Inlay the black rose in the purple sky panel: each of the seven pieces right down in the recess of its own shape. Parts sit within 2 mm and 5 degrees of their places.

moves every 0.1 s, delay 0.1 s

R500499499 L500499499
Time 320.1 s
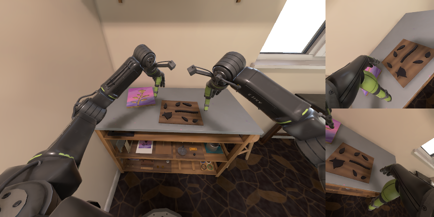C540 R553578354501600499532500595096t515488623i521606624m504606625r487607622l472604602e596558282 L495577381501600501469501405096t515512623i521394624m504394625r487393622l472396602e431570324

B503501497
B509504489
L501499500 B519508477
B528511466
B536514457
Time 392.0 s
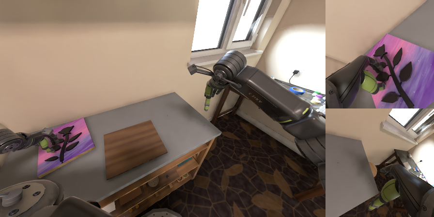C540 R553577355501600499532500595096t515488623i521606624m504606625r487607622l472604602e597558282 L361625324500600500546500411034t514478624i524429625m506428625r490457556l478459551e376534238

L500462502r500502507l501502506
L501458505i500499500l500500504e508482494
L500458511m500499500r500500502l500500502e505489497
L498462518r500500502l500500502
L496476525r500500502
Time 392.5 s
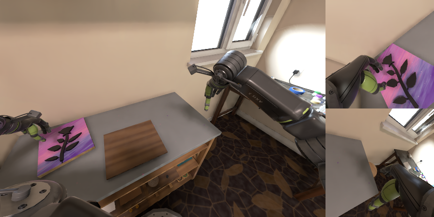C540 R553577355501600499532500595096t515488623i521606624m504606625r487607622l472604602e597558283 L360606328500600500546500411036t515479624i524428625m506428625r490459562l478460556e379526237

L496492529501501500500
L498499524r500500502l500500501
L499499514
L500498505l501500501
hold
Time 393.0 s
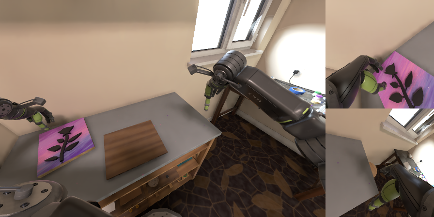C540 R553577354501600499532500595096t515488623i521606624m504606625r487607622l472604602e597558282 L358602339501600501545500411036t515479624i524428625m506427625r490459565l478460558e377529244

L501498499
Ll500501501
hold
L500499499r500501500
hold
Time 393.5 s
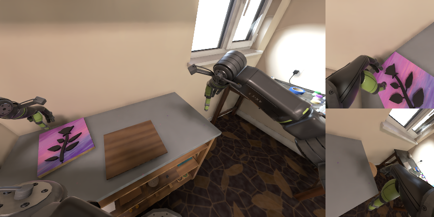C540 R553577355501600499532500595096t515488623i521606624m504606625r487607622l472604602e597558282 L358602340500600501545501411036t515479624i524428625m506427625r490459566l479461560e377529245

hold
hold
hold
hold
hold
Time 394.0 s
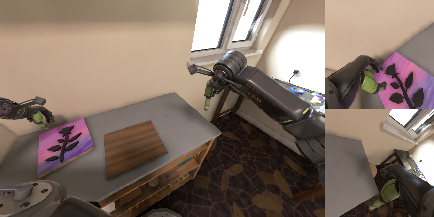C540 R553577355501600499532500595096t515488623i521606624m504606625r487607622l472604602e597558282 L358602340500600501545501411036t515479624i524428625m506427625r490460566l479461560e377529245

done
